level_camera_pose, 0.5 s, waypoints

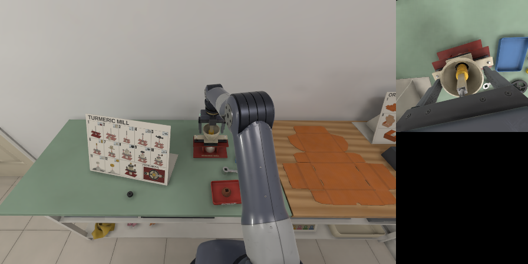R 68 619 616, 0 100 0, 100 0 0, 100. Base. Camera 781, 0 71 70, 100 0 0
R517655404500600500600500500100 B500500500

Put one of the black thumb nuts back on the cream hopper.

R517649404500600500600500500100
